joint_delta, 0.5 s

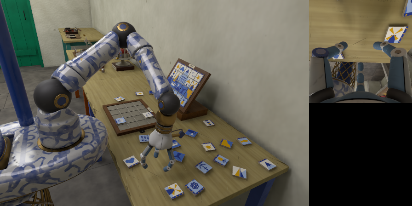R joints -26 58 -66 123 62 56 39, 367 -168 66, -14 1 -99, -46 -89 6, 71, tips 0 -44 146, 38 22 146, -38 22 146. Torso joints 584. Base. Camera 91 -673 626, 40 79 -47, 90 -43 4

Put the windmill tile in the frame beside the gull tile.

R650547518394494519438499t500499500i500500500m500500500 B500500500
